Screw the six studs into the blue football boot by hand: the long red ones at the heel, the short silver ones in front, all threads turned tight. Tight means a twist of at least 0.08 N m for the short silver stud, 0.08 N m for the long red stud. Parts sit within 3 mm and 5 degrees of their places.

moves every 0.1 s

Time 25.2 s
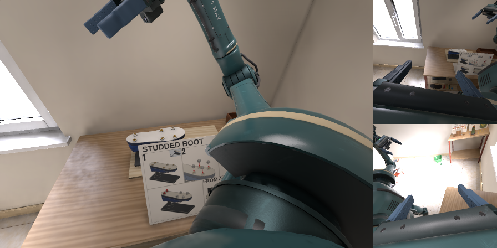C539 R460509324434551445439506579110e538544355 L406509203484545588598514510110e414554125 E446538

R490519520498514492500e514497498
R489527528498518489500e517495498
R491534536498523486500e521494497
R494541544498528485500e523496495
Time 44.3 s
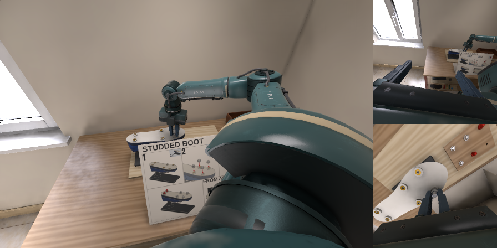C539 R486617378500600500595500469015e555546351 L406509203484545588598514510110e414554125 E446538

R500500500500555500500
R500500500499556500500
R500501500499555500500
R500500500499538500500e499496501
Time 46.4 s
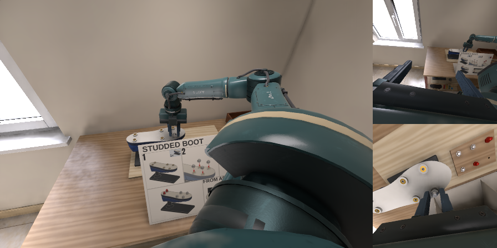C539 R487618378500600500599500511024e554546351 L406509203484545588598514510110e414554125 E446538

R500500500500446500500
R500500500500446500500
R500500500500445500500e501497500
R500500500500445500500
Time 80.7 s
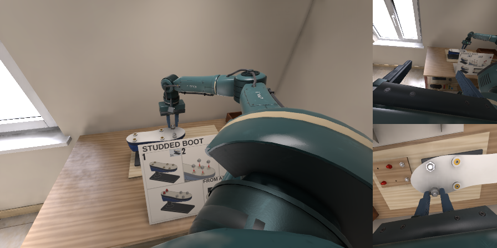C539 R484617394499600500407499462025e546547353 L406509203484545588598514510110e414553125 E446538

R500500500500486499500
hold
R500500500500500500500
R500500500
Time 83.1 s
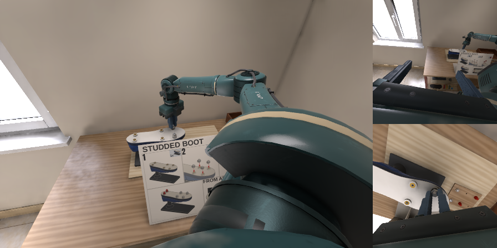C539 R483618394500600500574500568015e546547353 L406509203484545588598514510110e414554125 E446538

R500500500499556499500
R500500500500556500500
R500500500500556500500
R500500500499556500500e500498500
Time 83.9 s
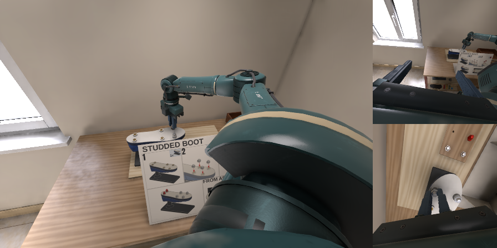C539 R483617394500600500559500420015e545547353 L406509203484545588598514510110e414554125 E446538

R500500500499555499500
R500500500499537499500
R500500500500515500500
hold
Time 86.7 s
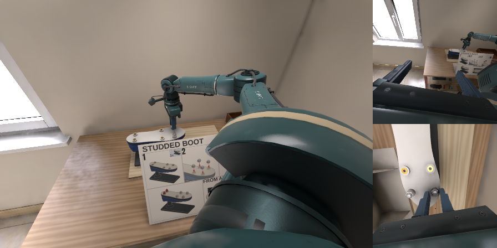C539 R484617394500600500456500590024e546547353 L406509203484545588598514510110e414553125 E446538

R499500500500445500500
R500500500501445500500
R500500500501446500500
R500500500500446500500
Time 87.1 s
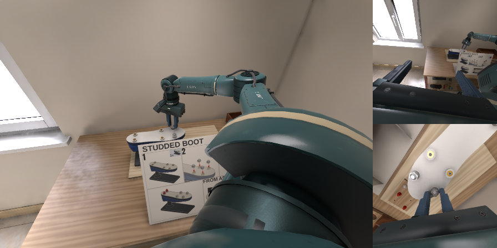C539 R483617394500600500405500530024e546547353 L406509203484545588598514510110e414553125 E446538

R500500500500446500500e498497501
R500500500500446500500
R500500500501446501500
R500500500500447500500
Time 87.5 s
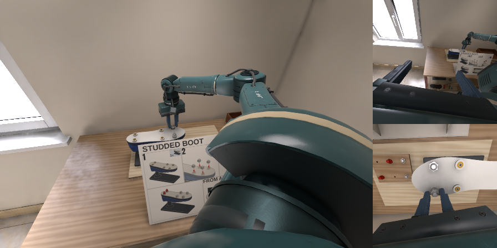C539 R484617394500600500412500452024e545547353 L406509203484545588598514510110e414553125 E446538

R500500500500464500500
R500500500500485500500
hold
hold
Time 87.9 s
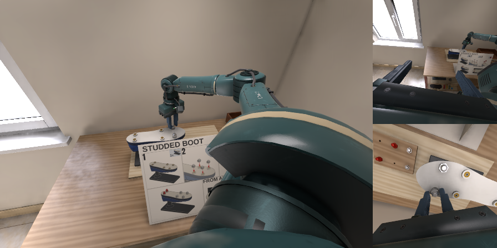C539 R484617394500600500425500434024e545547353 L406509203484545588598514510110e414553125 E446538

R500500500500501500487
hold
hold
hold
R500500500500501500500
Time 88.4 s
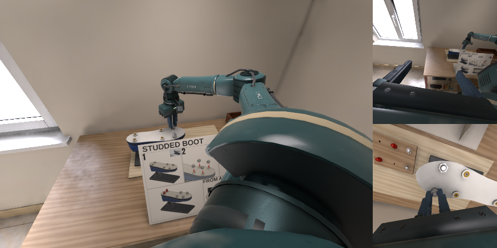C539 R483617394500600499425500434016e545547353 L406509203484545588598514510110e414553125 E446538

R500500500500519500494
R500500500500541500500
R500500500500553500500
R500500500499556500500
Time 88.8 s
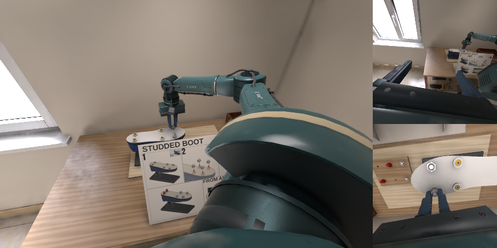C539 R483617394500600500405500468015e546547353 L406509203484545588598514510110e414553125 E446538

R500500500499556500500e500498500
R500500500499556500500
R500500500499556500500
R500500500499556500500
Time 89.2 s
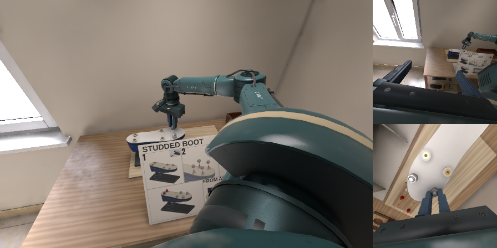C539 R483618394499600500419499558015e546547353 L406509203484545588598514510110e414554125 E446538

R500500500499556499500
R500500500499557499500
R500500500500556500500e501497500
R500500500500556500500
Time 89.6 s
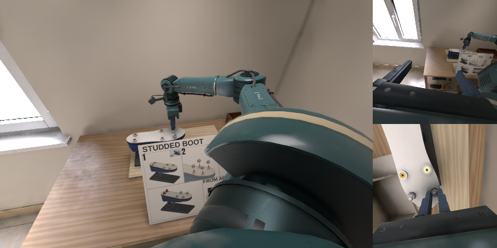C539 R483618394500600500488500599015e546547353 L406509203484545588598514510110e414554125 E446538

R500500500499557500500
R500500500499557500500
R500500500499556500500
R500500500499556500500
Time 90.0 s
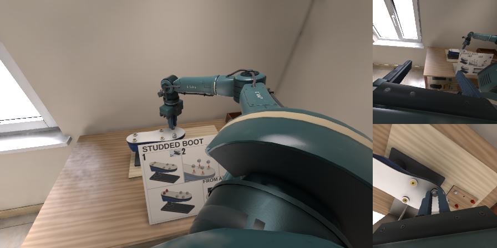C539 R483618394500600500566500575015e546547353 L406509203484545588598514510110e414554125 E446538

R500500500499557500500
R500500500499556499500
R500500500499556499500e499498500
R500500500500557500500
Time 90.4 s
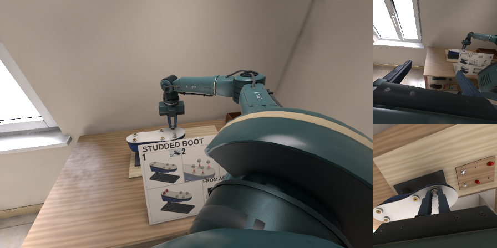C539 R483618393500600500600500502015e545547353 L406509203484545588598514510110e414554125 E446538

R500500500500557500500
R500500500499556500500
R500500500499556500500
R500500500499556499500
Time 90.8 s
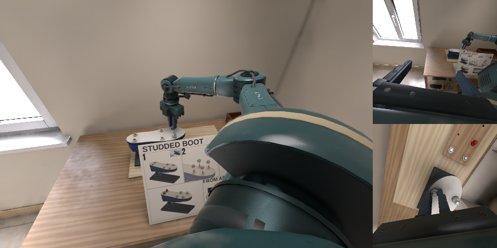C539 R483618394500600500568500427015e545548353 L406509203484545588598514510110e414554125 E446538

R500500500499557499500e499498500
R500500500499555500500
R500500500500537500500
R500500500500516500500
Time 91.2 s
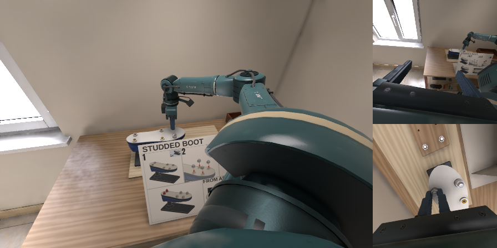C539 R483618394500600500505500400015e545547353 L406509203484545588598514510110e414554125 E446538

hold
hold
R500500500500500500510
R500500500500500500509
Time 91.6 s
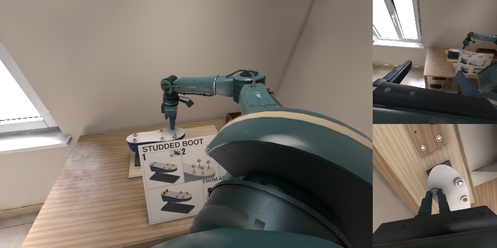C539 R483618394500600500499500400016e545548353 L406509203484545588598514510110e414554125 E446538

hold
hold
R500500500500498500500
R500500500500482500500
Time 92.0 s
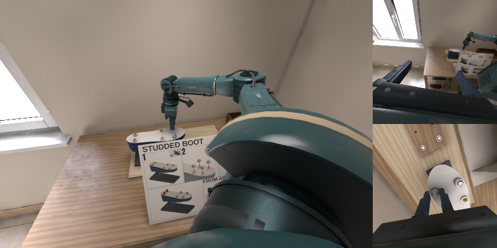C539 R483618394500600500500500400024e545548353 L406509203484545588598514510110e414554125 E446538

R500500500500461500500
R500500500500448500500
R500500500500446500500
R500500500501446500500e499497501
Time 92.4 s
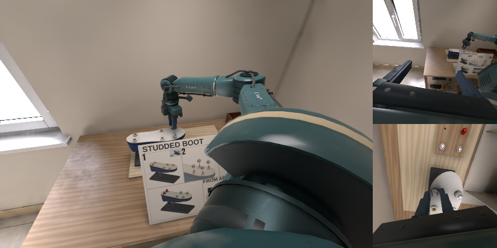C539 R483618394500600500563499422024e545548353 L406509203484545588598514510110e414554125 E446538

R500500500501447500500
R500500500501446501500
R501500500500446500500
R501500500500445500500
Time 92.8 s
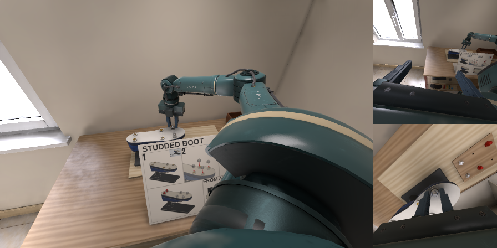C539 R484617394500600500600500490024e545547353 L406509203484545588598514510110e414553125 E446538

R500500500501445500500
R500500500501447500500
R500500500500446500500
R500500500500446500500e500497500
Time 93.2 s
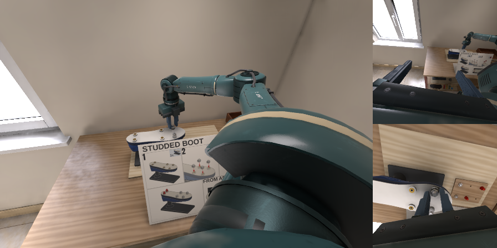C539 R484617394501600500576499565024e545547353 L406509203484545588598514510110e414553125 E446538

R499500500500445501500
R500500500501445501500
R500500500501446500500
R500500500501446500500
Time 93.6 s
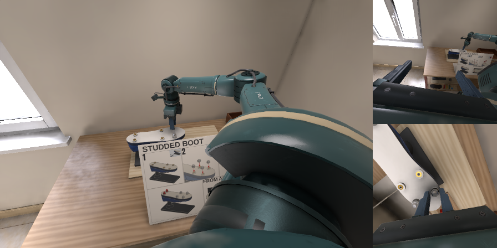C539 R484618393500600501505499600024e546547353 L406509203484545588598514510110e414554125 E446538

R500500500500446500500
R500500500500446500500
R499500500500446500500
R500500500501446500500e499496501
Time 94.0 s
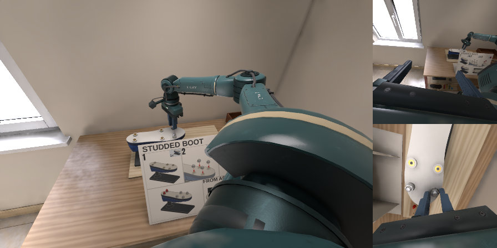C539 R483618393500600500440500580024e545548353 L406509203484545588598514510110e414554125 E446538

R500500500501446500500
R500500500500446500500
R500500500500445500500
R500500500500446500500
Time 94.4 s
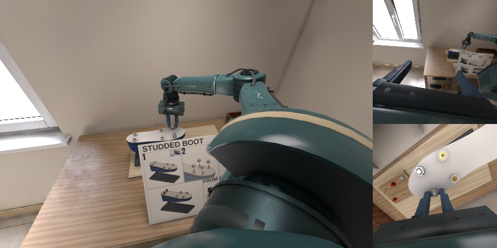C539 R483617394500600500400500501024e545547353 L406509203484545588598514510110e414553125 E446538

R500500500500448500500
R500500500500464500500
R500500500500485500500
hold
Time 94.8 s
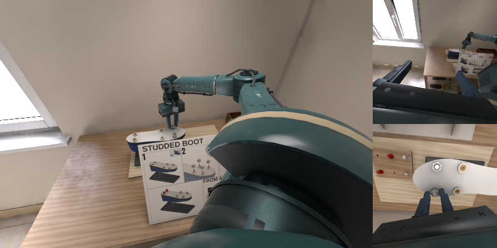C539 R483617393500600499413500451024e545547354 L406509203484545588598514510110e414553125 E446538

hold
R500500500500501500487
hold
hold
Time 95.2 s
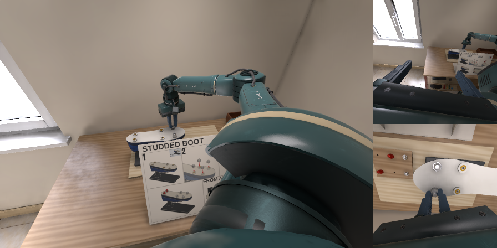C539 R483617394500600499413500451016e545547354 L406509203484545588598514510110e414553125 E446538

hold
R500500500500501500500
R500500500500519500494
R500500500500541500500
R500500500500553500500
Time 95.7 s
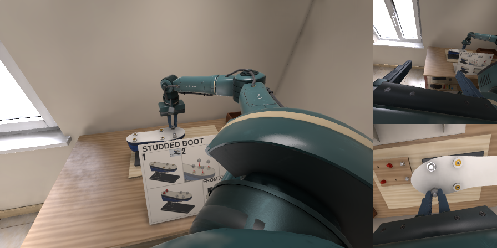C539 R483617393500600500402500478015e545547353 L406509203484545588598514510110e414553125 E446538

R500500500500556500500
R500500500499557500500e500497500
R500500500499557500500
R500500500500556500500
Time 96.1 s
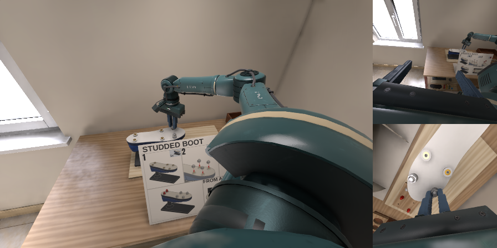C539 R484618393500600500418500558015e545547353 L406509203484545588598514510110e414554125 E446538

R500500500500557500500
R500500500499556500500
R500500500499556500500
R500500500499556500500
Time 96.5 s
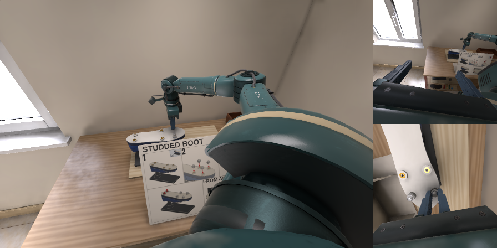C539 R483618394500600500489500599015e546548353 L406509203484545588598514510110e414554125 E446538

R500500500499556500500
R500500500499557500500e499496501
R500500500499556499500
R500500500499556499500
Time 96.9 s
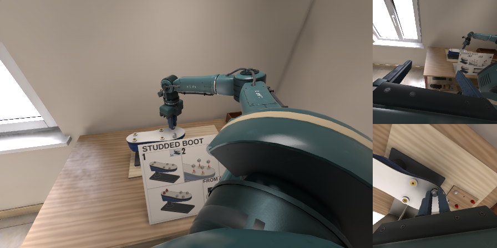C539 R483617394500600500558500582015e545546354 L406509203484545588598514510110e414553125 E446538

R500500500500557500500
R500500500500557500500
R500500500499556500500
R500500500499556500500
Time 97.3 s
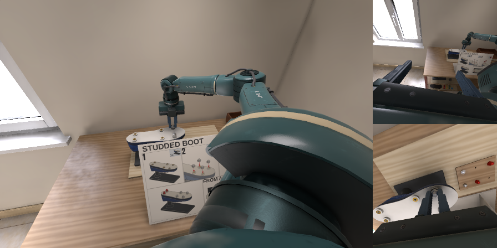C539 R483617394500600500600500502015e545547353 L406509203484545588598514510110e414553125 E446538

R500500500499557500500
R500500500499556500500
R500500500499556500500
R500500500499556499500e499497500
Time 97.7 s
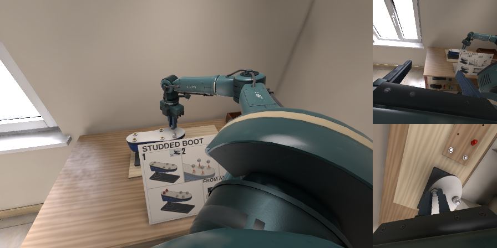C539 R483617394500600500568500426015e545547353 L406509203484545588598514510110e414553125 E446538

R500500500499555499500
R500500500500538500500
R500500500500515500500
hold
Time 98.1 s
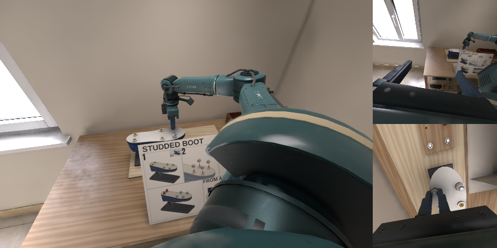C539 R483618394500600500520500402015e545547353 L406509203484545588598514510110e414553125 E446538

hold
R500500500500500500510
R500500500500500500509
hold
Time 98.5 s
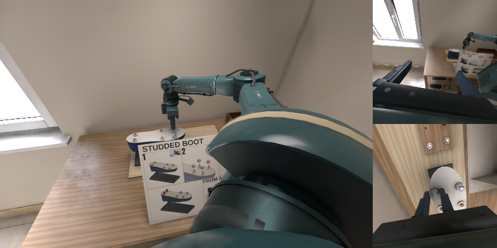C539 R483618394500600500519500402025e545547353 L406509203484545588598514510110e414553125 E446538

hold
R500500500500491500500
R500500500500471500500
R500500500500454500500
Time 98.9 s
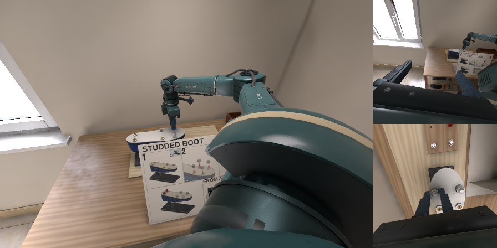C539 R483618394500600500538500407024e545547353 L406509203484545588598514510110e414553125 E446538

R500500500500447500500
R501500500501446500500
R501500500501445500500
R500500500501446500500
